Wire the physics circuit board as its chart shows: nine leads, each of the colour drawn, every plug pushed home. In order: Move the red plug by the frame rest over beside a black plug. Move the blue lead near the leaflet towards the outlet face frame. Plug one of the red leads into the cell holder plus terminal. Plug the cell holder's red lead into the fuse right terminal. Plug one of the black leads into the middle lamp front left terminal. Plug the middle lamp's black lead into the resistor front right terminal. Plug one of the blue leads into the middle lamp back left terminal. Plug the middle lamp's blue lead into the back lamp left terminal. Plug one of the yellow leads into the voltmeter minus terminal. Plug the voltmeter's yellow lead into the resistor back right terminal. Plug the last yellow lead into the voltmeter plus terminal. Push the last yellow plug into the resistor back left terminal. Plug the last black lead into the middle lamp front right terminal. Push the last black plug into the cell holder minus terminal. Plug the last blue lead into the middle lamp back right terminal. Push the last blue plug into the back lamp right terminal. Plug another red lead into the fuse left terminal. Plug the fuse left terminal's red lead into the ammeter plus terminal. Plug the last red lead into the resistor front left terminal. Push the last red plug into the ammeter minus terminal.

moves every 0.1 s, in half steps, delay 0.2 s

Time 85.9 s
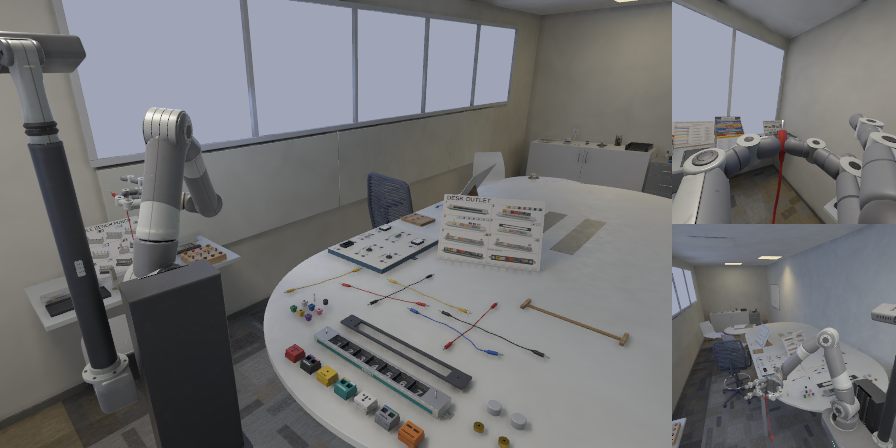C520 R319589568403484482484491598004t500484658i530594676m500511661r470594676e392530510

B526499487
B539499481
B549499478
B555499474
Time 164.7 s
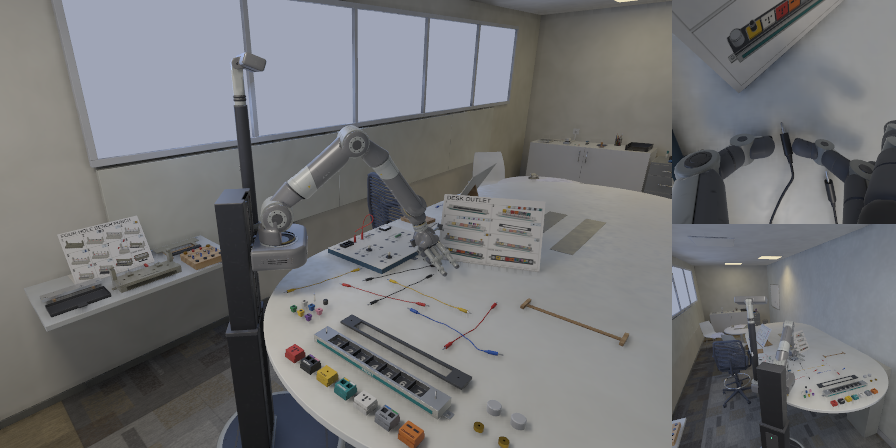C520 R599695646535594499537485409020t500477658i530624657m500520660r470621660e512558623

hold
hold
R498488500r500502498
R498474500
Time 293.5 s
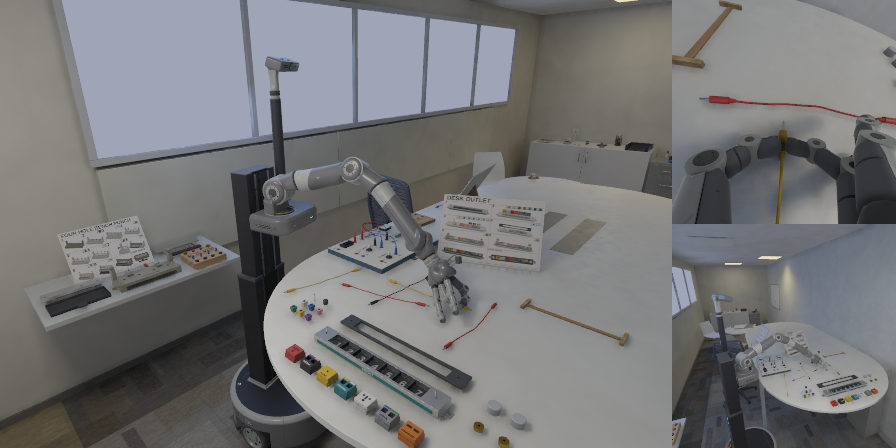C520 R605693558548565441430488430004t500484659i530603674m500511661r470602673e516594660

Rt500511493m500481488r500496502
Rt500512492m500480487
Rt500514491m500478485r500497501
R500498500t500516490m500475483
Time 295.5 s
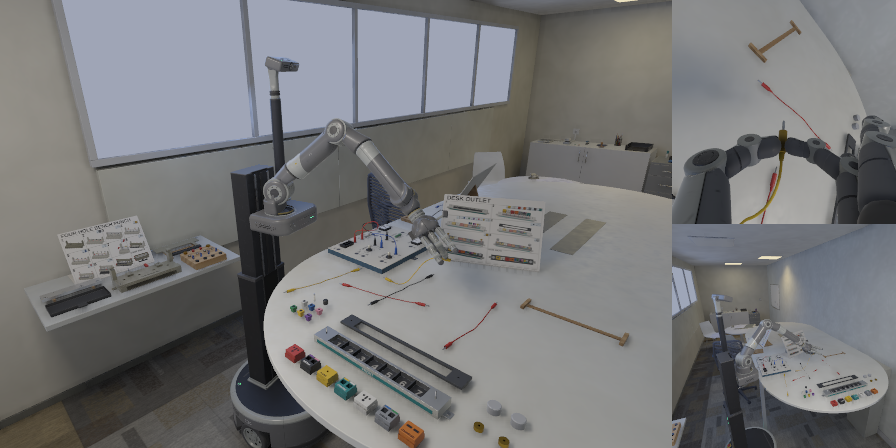C520 R593656584549568445482446418004t500484659i530607671m500511661r470594677e501557678

R458438565481464530500
R456438562479464528500
R458438563479464528500e423448525
R462442561481464528500e424456515
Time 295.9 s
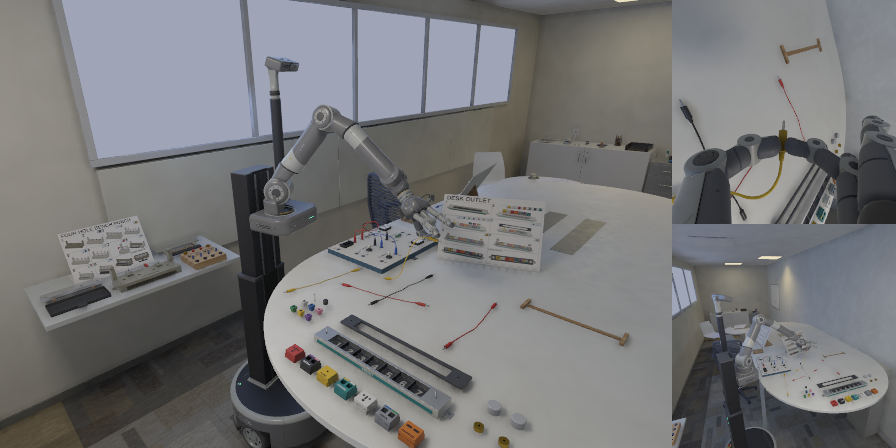C520 R584642599548570448518434427004t500484659i530607671m500511661r470594677e488544688

R469446555481462528500
R479456554481462528500
R489462551479462528500
R500468546480462526500
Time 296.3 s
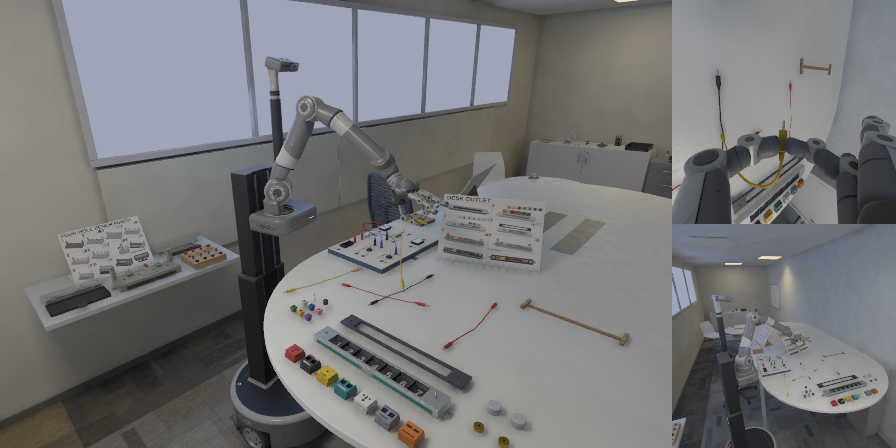C520 R576630613549572451551431448004t500484659i530607671m500511661r470594677e471534693

R510472543482462526500
R519480538482462526500
R527488535480462524500
R537494531480462524500
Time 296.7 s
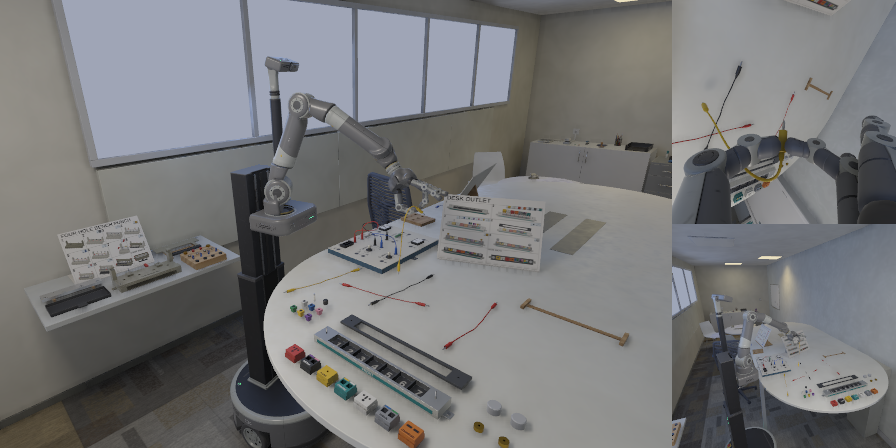C520 R577623623548575454575438478004t500484659i530607671m500511661r470594677e463530693

R548500526480462522500
R554504521482462522500
R557506519482462522500
R557506517482462519500
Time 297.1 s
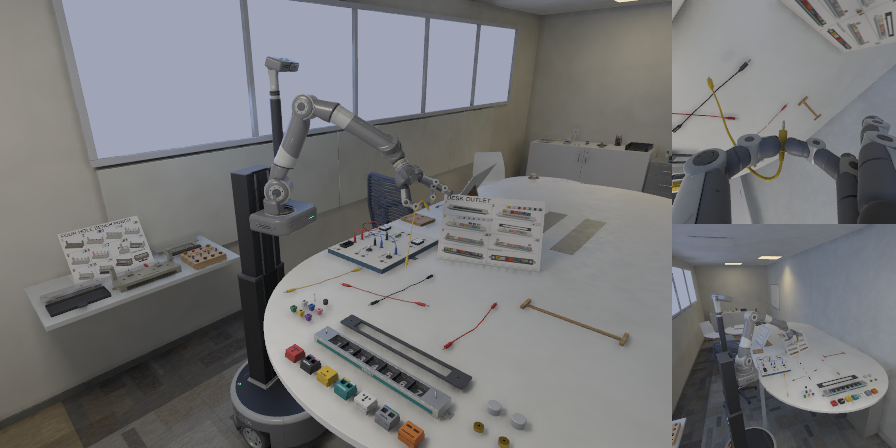C520 R586623630548576456587453512004t500484659i530607671m500511661r470594677e466532693

R557506515482466517500
R555504513485470515500
R551504511489474513500
R545504508491480509500
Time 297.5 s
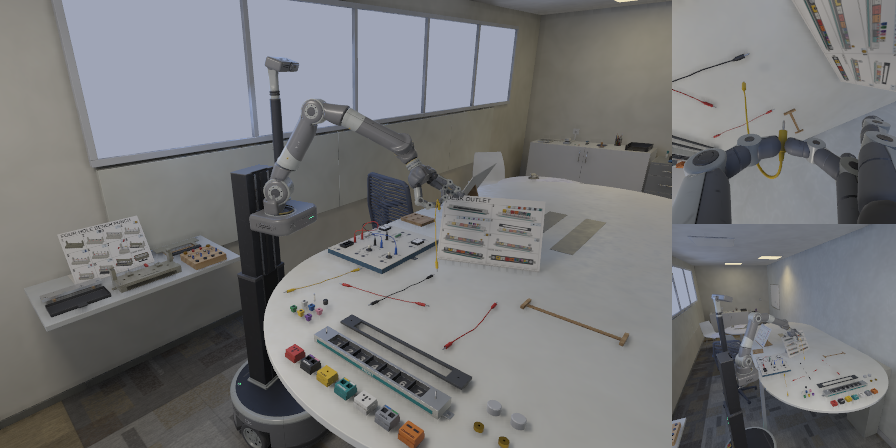C520 R599624634547578459586470542004t500484659i530607671m500511661r470594677e476536690

R540502506491484507500
R536502507493486505500t500515490m500477484
R530502507496488504500t500511493i500499501m500482489r500498501
R524502504496492502500t500509494m500486491
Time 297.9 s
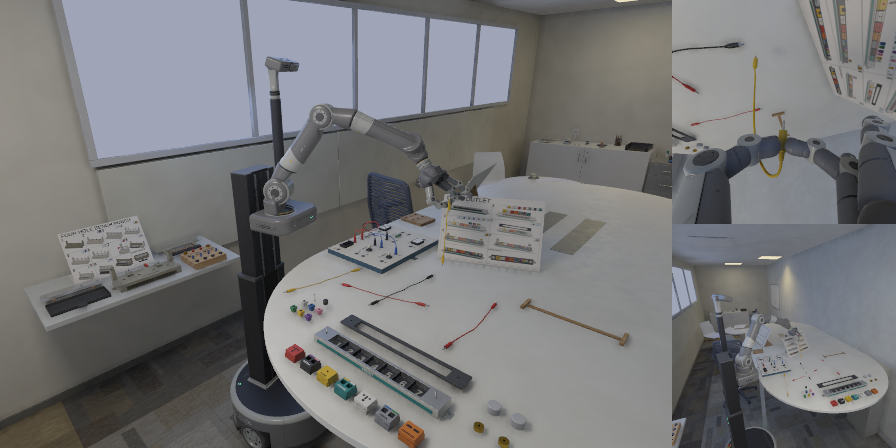C520 R609625635547579460580480556004t500484659i530607671m500511661r470594677e484541687

R518500504t500508495m500488493r500499500
R510500503i500501499
Rr500501499
Ri500500499r500502499
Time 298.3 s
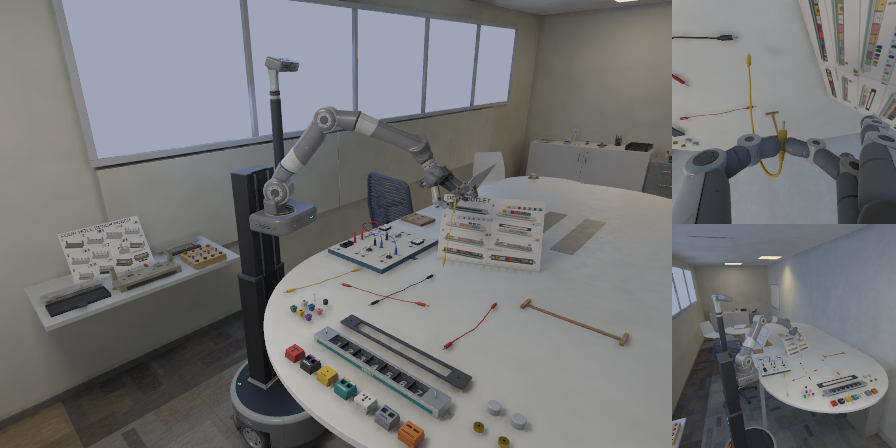C520 R614625636548579461578483560004t500484659i530606671m500511661r470592677e488544687

Ri500497501
Ri500495503
Ri500493504
hold
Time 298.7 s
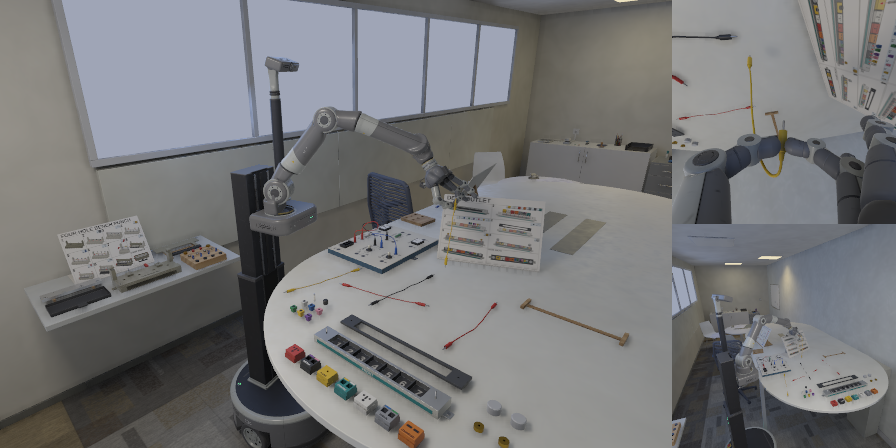C520 R614625636548579461578483560004t500484659i530605672m500511661r470594676e488544687

hold
hold
hold
hold
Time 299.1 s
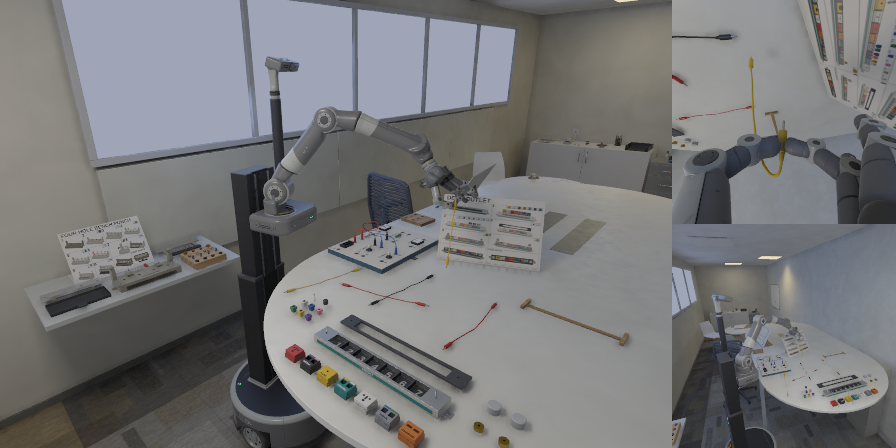C520 R614625636548579461578482560004t500484659i530599675m500511661r470594676e488544687

hold
hold
hold
hold
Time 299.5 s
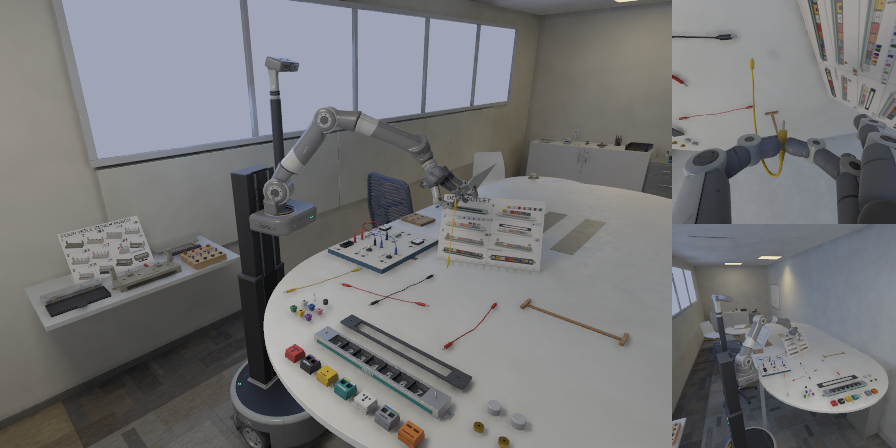C520 R614625636548579461578482560004t500484659i530599675m500511661r470594676e488544687

hold
hold
hold
hold
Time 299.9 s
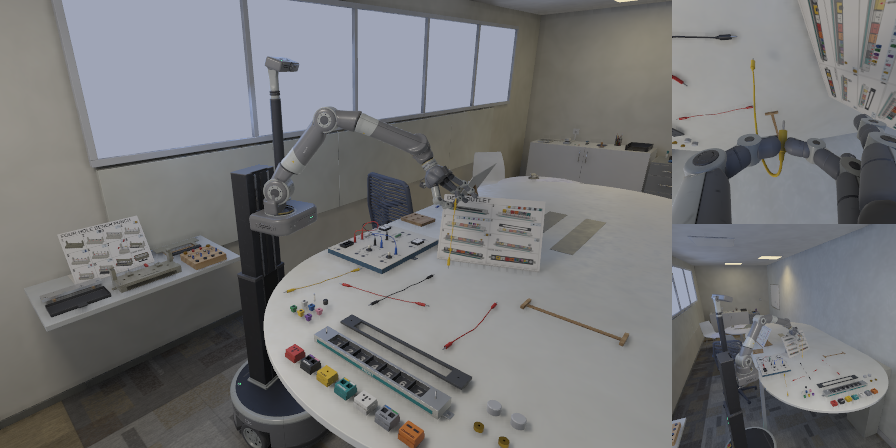C520 R614625636548579461578482560004t500484659i530599675m500511661r470594676e488544687

hold
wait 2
R504500500502500502500
R508502501506498503500
R512508499510498505500
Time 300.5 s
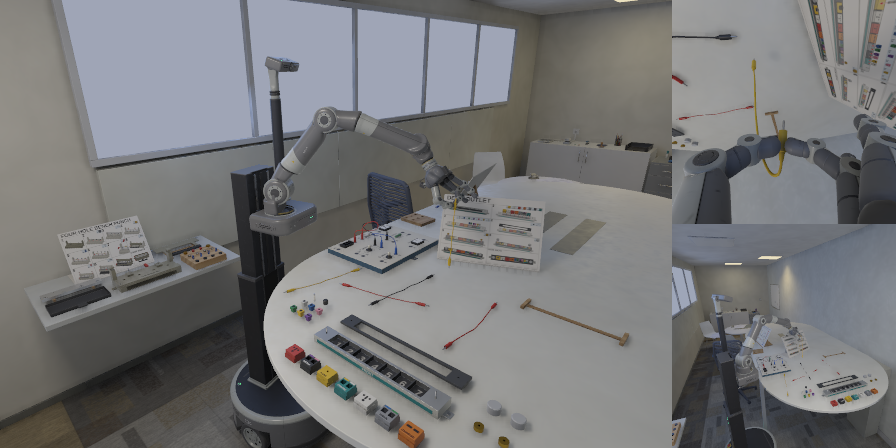C520 R614625636548579461578483560004t500484659i530599675m500511661r470594676e488544687

R516510497514498505500
R524514500522498504500
R528516500526496506500t500509494i500499500m500486491
R524520502531494509500
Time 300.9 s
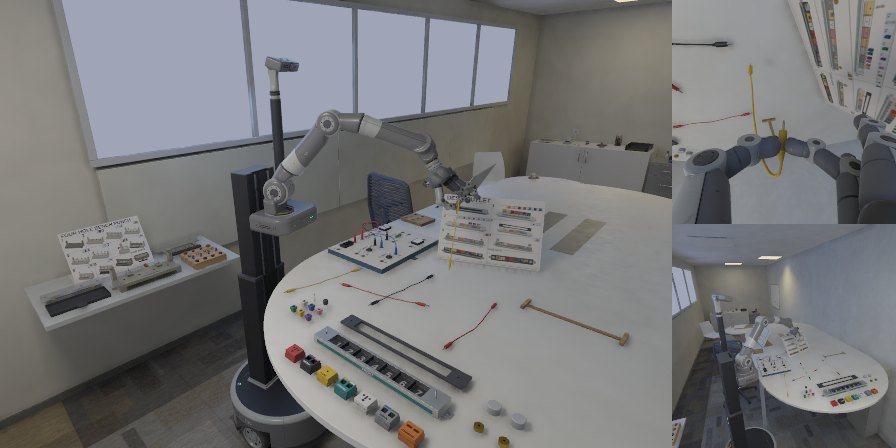C520 R616627637546583467578481560004t500484659i530599675m500511661r470594676e491547683

R517524508537492509500t500510493i500499500m500484490
R509526511539492512500t500512492i500497501m500482488
R501526514539492514500t500513491m500480486
R492526521533492513500t500514490m500478484
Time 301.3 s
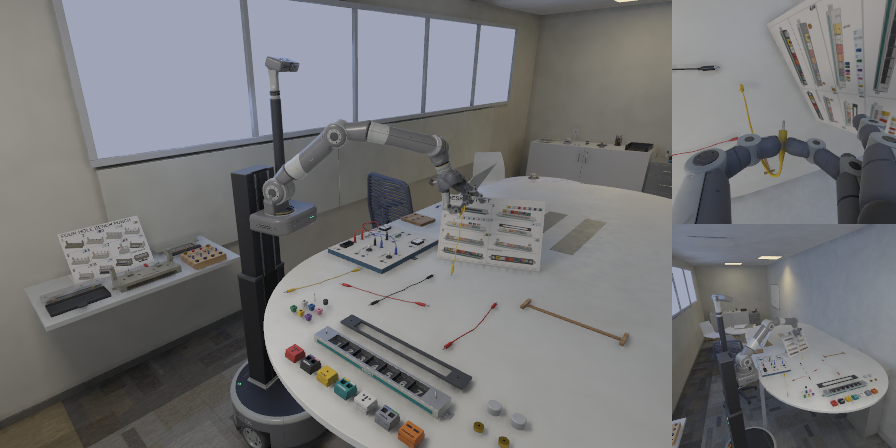C520 R622632639540591493577471557004t500484659i530597675m500511661r470594676e499557672

R484526527523494510500t500516490m500475483
R471526534508498503500
R459524536494502497500t500515490m500477484
R448518538482504496500t500512492i500498501m500481487r500499501
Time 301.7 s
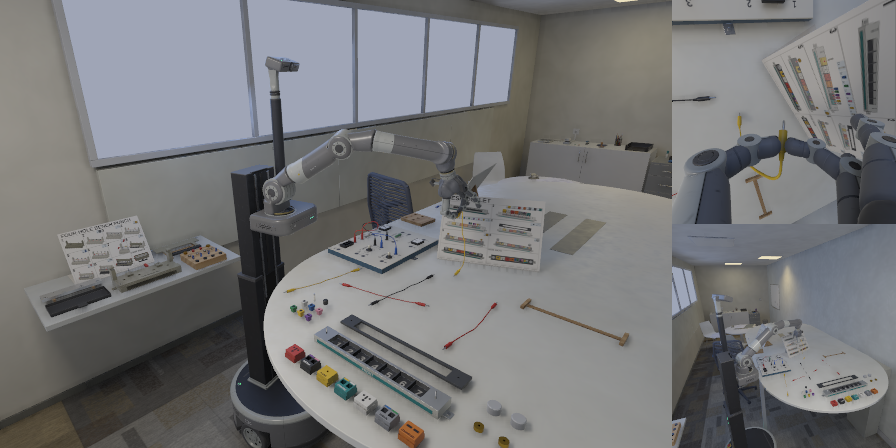C520 R619639644532594513577466554004t500484659i530595676m500511661r470594676e503567664

R444516537474506494500t500514491i500499500m500479486
R442516539470506493500t500515490m500477484r500500501
R438518543469506491500t500516489m500476483r500501500
R438522545467504491500
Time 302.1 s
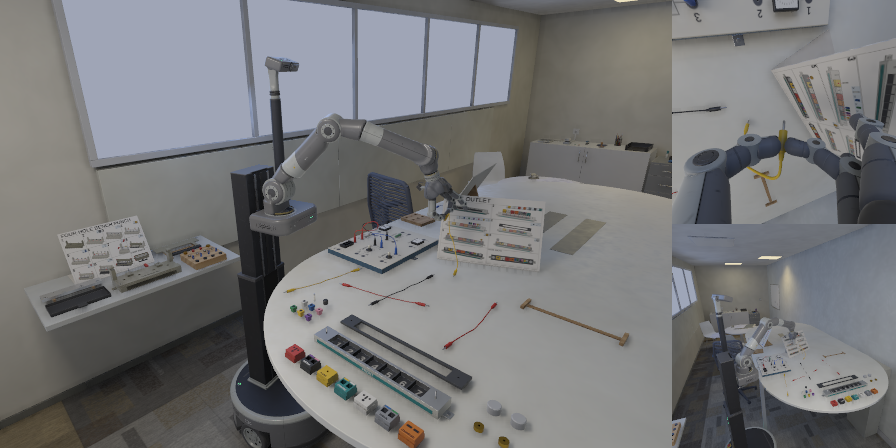C520 R608643652536593499578471556004t500484659i530594677m500511661r470594677e492551672

R444526545471504491500
R452530544473504492500e472476566
R456536542476504494500e481486553
R460540545480504494500e492494547
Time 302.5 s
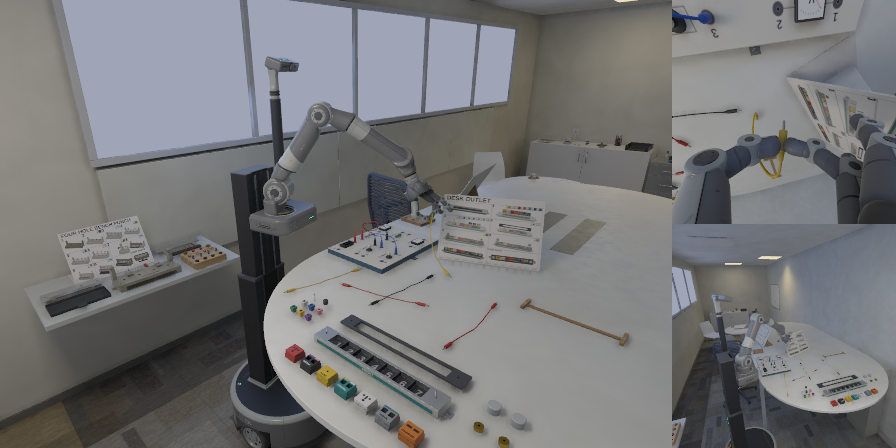C520 R595648661543587477578478559004t500484659i530594676m500511661r470595677e482540688

R466546549484504495500e502500548
R469554553486502495500e511506557
R469560555488502495500
R473560552
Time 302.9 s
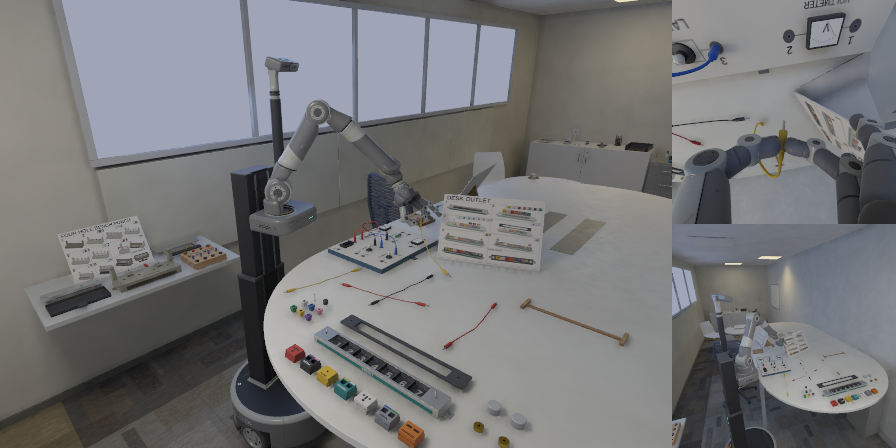C520 R587658672546581465578482560004t500484659i530594676m500511661r470595677e479538699

R478556548
R485554539498500500500t500514490m500478485
R491548531t500515490m500477484
R498540528t500516489m500476483
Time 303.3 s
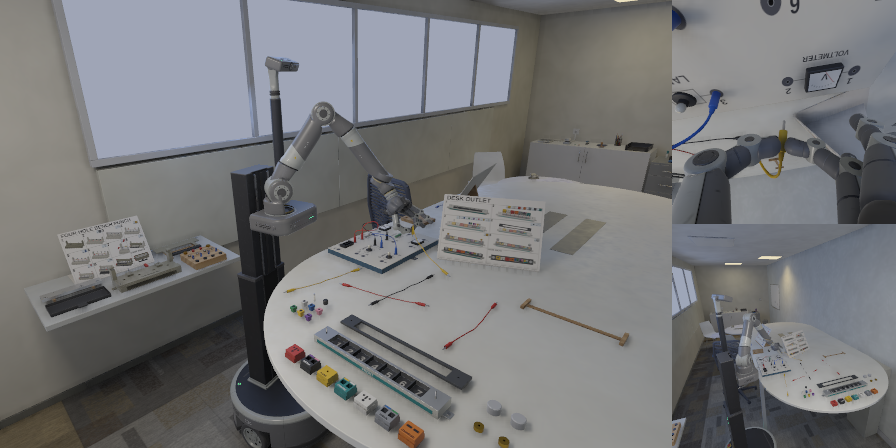C520 R581671683548579461578483560004t500484659i530594676m500511661r470595677e483541712

R500532520t500513491i500499501m500481487r500499500
R501522512t500509494i500497502m500486491r500498501
R501512508t500508495i500498501m500488493r500498500
R500506504i500499500r500499500
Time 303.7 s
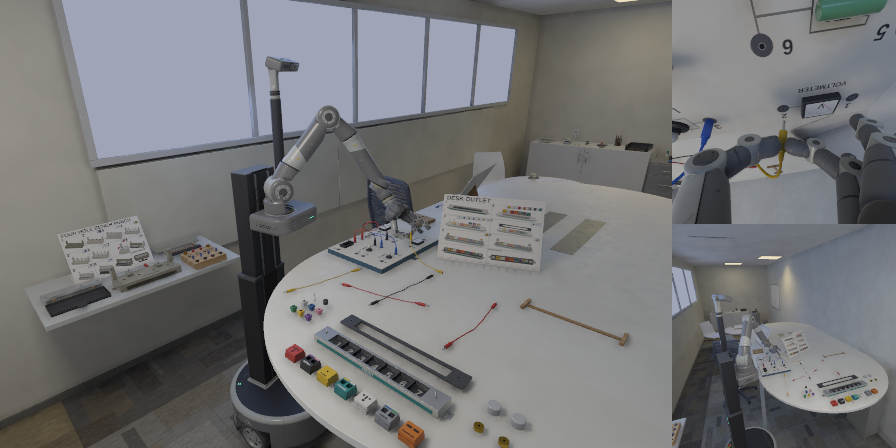C520 R581680688548579461578483560004t500484659i530594676m500511661r470594677e488546719

Ri500501499r500500499
hold
hold
hold
R500508498
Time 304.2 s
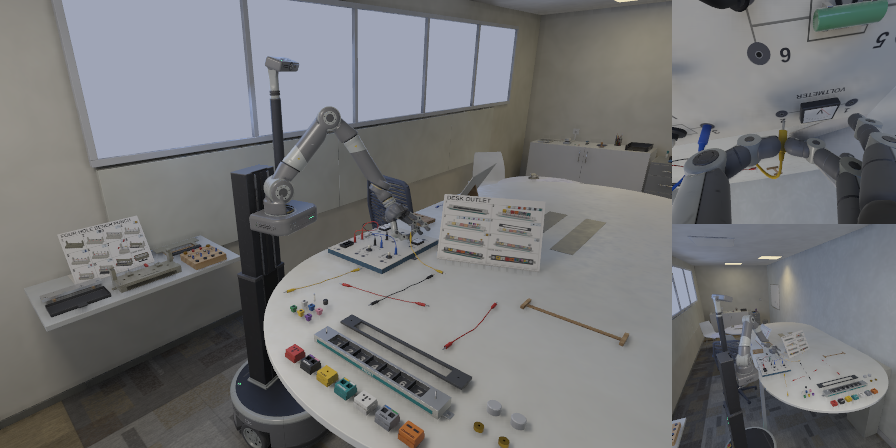C520 R581681689548579461578483560004t500484659i530593677m500511661r470593677e489547720

R498516496
R500516496i500501500r500501500
R502510496
R502506496
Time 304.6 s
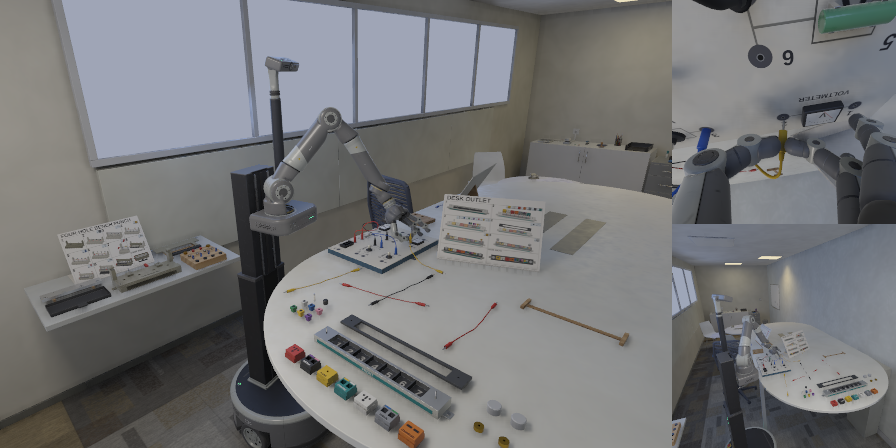C520 R581683689548579461578483560004t500484659i530593677m500511661r470593676e490548721

hold
R502504500
R500504502
hold
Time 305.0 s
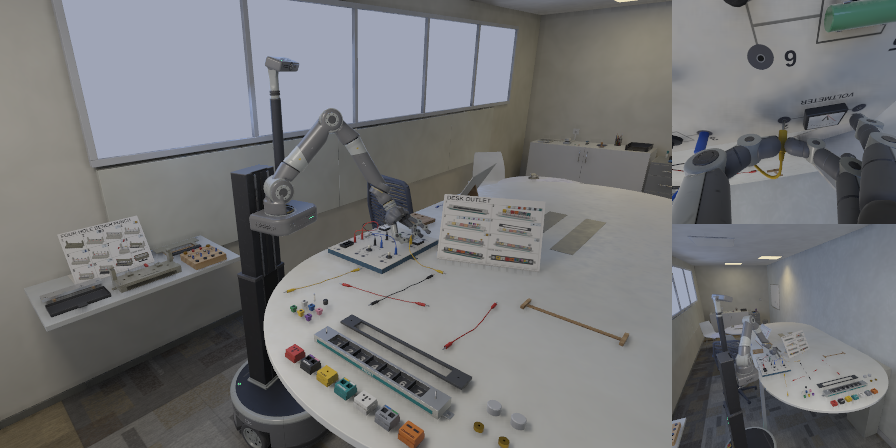C520 R581684688548579461578483560004t500484659i530594676m500511661r470594676e491549722

hold
R500500498
hold
hold
hold
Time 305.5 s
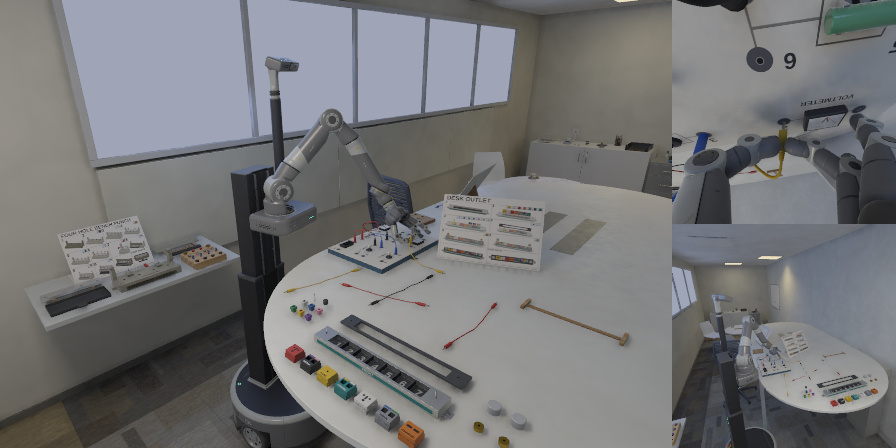C520 R581685688548579461578483560004t500484659i530594676m500511661r470594676e491550722

R500500504
R501502508
R501502510
R501502510m500486491
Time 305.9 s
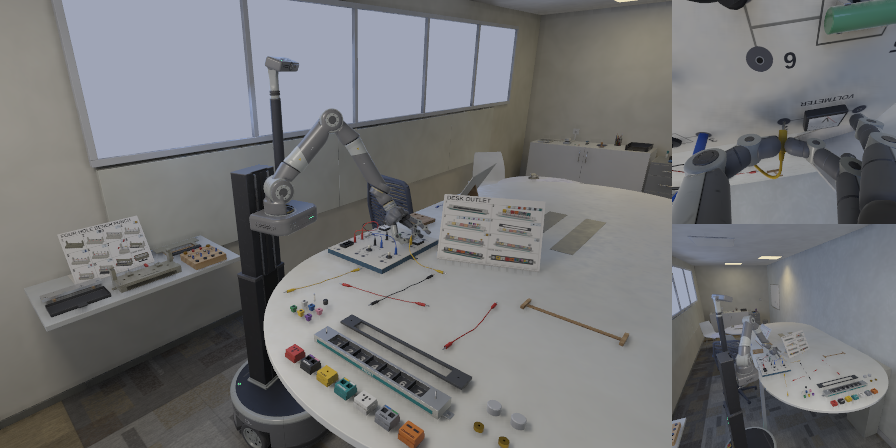C520 R581685688548579461578483560004t500484659i530594676m500511661r470594676e491550722

Rt500510494m500484490r500501500
Rt500511493m500481487
Rt500513492m500479486
Rt500514491m500477484
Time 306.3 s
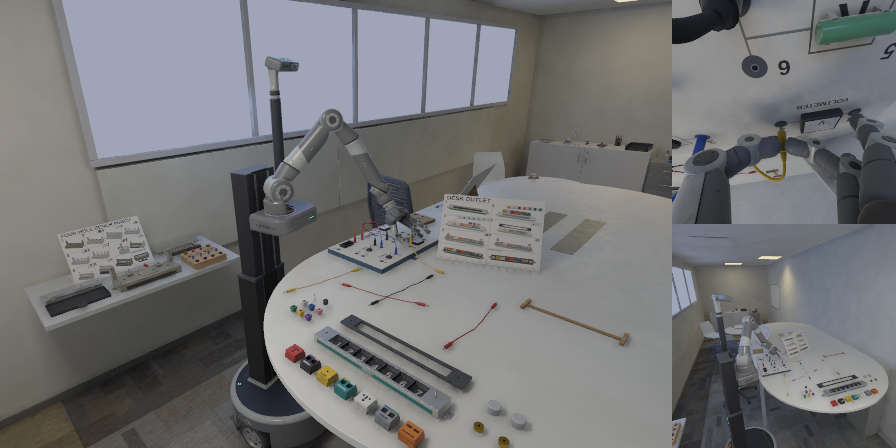C520 R581685690548579461578483560004t500484659i530594676m500511661r470594676e491550723

Rt500516490m500475482
Rr500499500
R504500500
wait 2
R502502502
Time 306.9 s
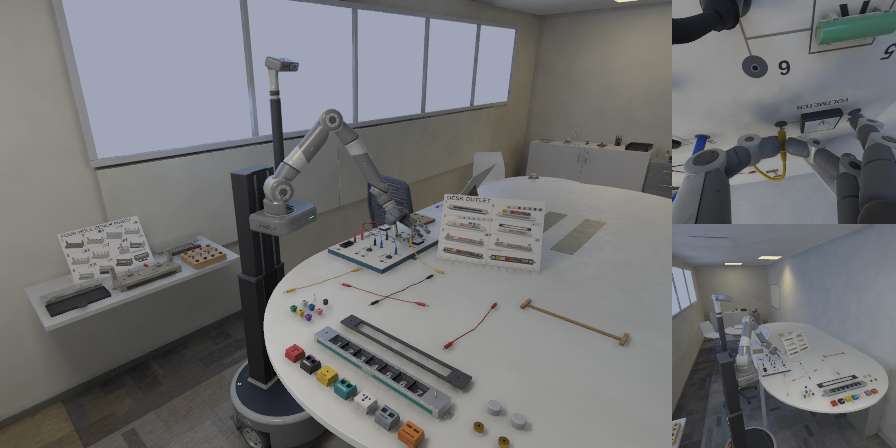C520 R581685690548579461578483560004t500484659i530594676m500511661r470594676e491550722

R504504504
R504506504
R504508502
R504512502
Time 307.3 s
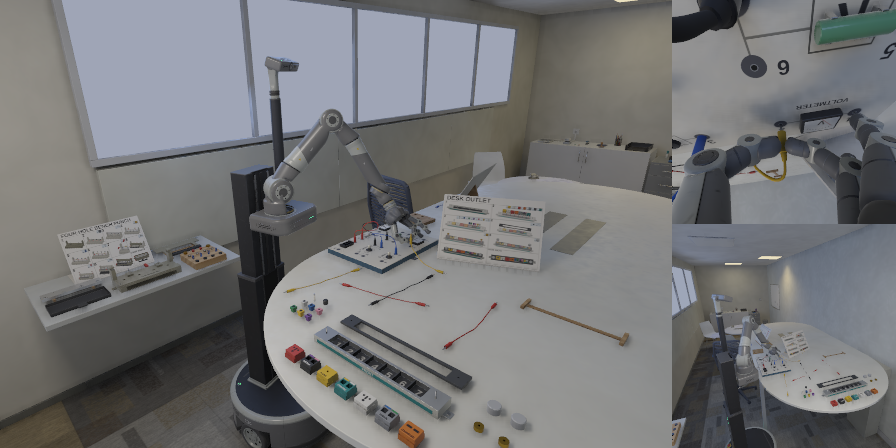C520 R581685690548579460578483560004t500484658i530594676m500511661r470594676e491550723

R502512502
R502510500
R502508502
Rt500515491m500474480
